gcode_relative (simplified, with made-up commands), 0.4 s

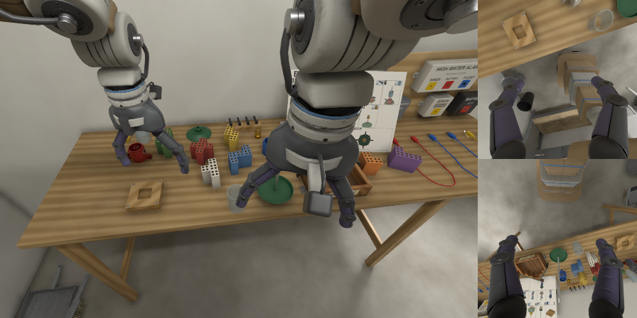R 283 -17 339, 0 0 -100, 0 100 0, 126, tips 0 -74 146, 0 74 147. L 370 261 280, -2 0 -100, 6 -100 0, 113, tips 0 65 146, 0 -64 147. Base. Head 13 45. Camera 96 20 615, 69 15 -71, 22 -98 0

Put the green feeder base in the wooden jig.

T1 G91 G1 X0.8 Y-0.7 Z-0.2
T2 G91 G1 X55.9 Y-32.1 Z29.0 A-1.6 B12.5 C34.9 S88.4
T2 M100 (thumb) 0.0 -7.3 0.5
T2 M100 (index) 0.0 13.7 0.4
